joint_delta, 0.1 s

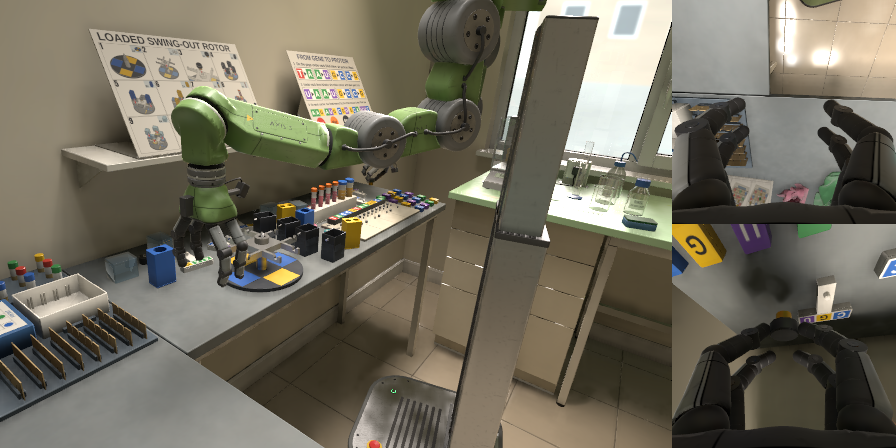R joints 59 4 45 36 39 -66 -111, 451 -661 84, 51 -27 -82, 46 89 -1, 30, tips 18 -22 147, 18 24 147, -18 18 146, -18 -18 146. L joints 47 -2 70 36 46 -129 -14, 404 538 186, 0 0 -100, -97 24 0, 87, tips 18 52 147, 18 -51 146, -18 -51 147, -18 51 147. Torso joints 817. Base. Camera -12 1083 527, 31 -88 -35, -93 -35 7

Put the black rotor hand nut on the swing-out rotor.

R450409571558487469565485t500506499i500492498m500497499r500503499 L500500501500501499500501t500500500i500500500m500499500r500500500 B500500500
